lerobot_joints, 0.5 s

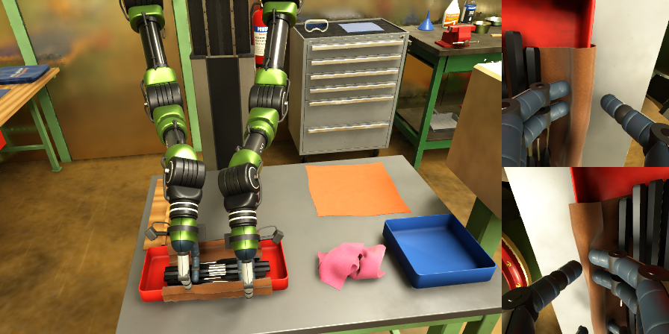R joints -19 42 47 -24 -37 -151, 802 -15 910, 27 0 -96, -96 -3 -27, 8, tips 0 -12 144, 12 12 146, -12 14 146. L joints -11 39 50 -22 -41 -152, 796 115 886, 21 3 -98, 97 11 21, 31, tips 0 24 145, 12 -24 146, -12 -24 147. Torso joints 658. Base. Camera 1353 162 1560, -84 -4 -54, -3 100 -4
{"right_j1.pos": -18.9, "right_j2.pos": 42.3, "right_j3.pos": 47.3, "right_j4.pos": -23.8, "right_j5.pos": -37.3, "right_j6.pos": -151.2, "right_grip.pos": 6, "right_thumb_x.pos": 0.0, "right_thumb_y.pos": -11.9, "right_thumb_z.pos": 144.4, "right_index_x.pos": 11.5, "right_index_y.pos": 12.2, "right_index_z.pos": 146.1, "right_middle_x.pos": -11.5, "right_middle_y.pos": 14.1, "right_middle_z.pos": 146.1, "left_j1.pos": -11.4, "left_j2.pos": 39.3, "left_j3.pos": 50.2, "left_j4.pos": -22.1, "left_j5.pos": -40.7, "left_j6.pos": -151.8, "left_grip.pos": 25, "left_thumb_x.pos": 0.0, "left_thumb_y.pos": 24.4, "left_thumb_z.pos": 145.4, "left_index_x.pos": 11.5, "left_index_y.pos": -23.8, "left_index_z.pos": 146.4, "left_middle_x.pos": -11.5, "left_middle_y.pos": -23.7, "left_middle_z.pos": 146.6, "t1.pos": 657.5, "forward.pos": 0.0, "left.pos": 0.0, "turn_left.pos": 0.0}

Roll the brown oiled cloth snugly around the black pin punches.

{"right_j1.pos": -19.0, "right_j2.pos": 42.3, "right_j3.pos": 47.8, "right_j4.pos": -23.6, "right_j5.pos": -37.8, "right_j6.pos": -151.5, "right_grip.pos": 0, "right_thumb_x.pos": 0.0, "right_thumb_y.pos": -4.9, "right_thumb_z.pos": 145.4, "right_index_x.pos": 11.5, "right_index_y.pos": 3.8, "right_index_z.pos": 146.5, "right_middle_x.pos": -11.5, "right_middle_y.pos": 5.7, "right_middle_z.pos": 146.5, "left_j1.pos": -11.4, "left_j2.pos": 39.3, "left_j3.pos": 50.2, "left_j4.pos": -22.1, "left_j5.pos": -40.7, "left_j6.pos": -151.8, "left_grip.pos": 25, "left_thumb_x.pos": 0.0, "left_thumb_y.pos": 24.6, "left_thumb_z.pos": 145.4, "left_index_x.pos": 11.5, "left_index_y.pos": -23.7, "left_index_z.pos": 146.5, "left_middle_x.pos": -11.5, "left_middle_y.pos": -23.2, "left_middle_z.pos": 146.4, "t1.pos": 657.5, "forward.pos": 0.1, "left.pos": -0.2, "turn_left.pos": 0.0}
